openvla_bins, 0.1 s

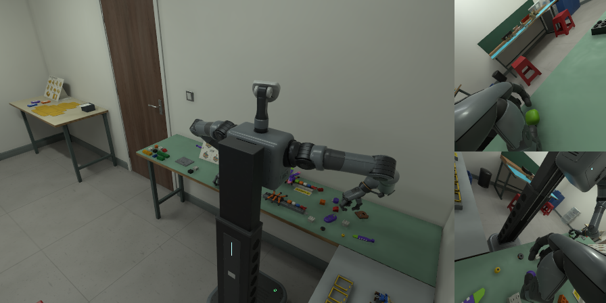R 647 312 1486, -1 89 45, -100 -3 4, 14, tips 17 25 108, 26 67 109, 6 44 75, -13 40 66. L -40 232 1943, 0 89 46, 79 -28 54, 23, tips 17 -19 107, 26 -74 109, 6 -44 74, -13 -41 66. Base. Camera 1889, 0 -89 -46

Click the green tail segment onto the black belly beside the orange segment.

128 128 128 128 128 128 36 128 128 128 128 128 128 128 128 128 128 128 128 128 130 129 128 128 128 62 128 128 128 128 128 128 128 128 128 128 128 128 128 128 128
